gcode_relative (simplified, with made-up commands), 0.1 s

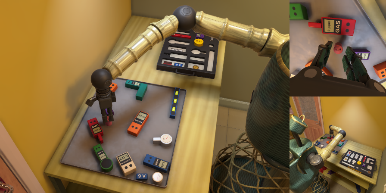R 805 238 878, 0 0 -100, 59 -80 0, 42. Base. Camera 326 936 1899, 26 -63 -73, -93 -38 0

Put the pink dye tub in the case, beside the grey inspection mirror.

G4 P0
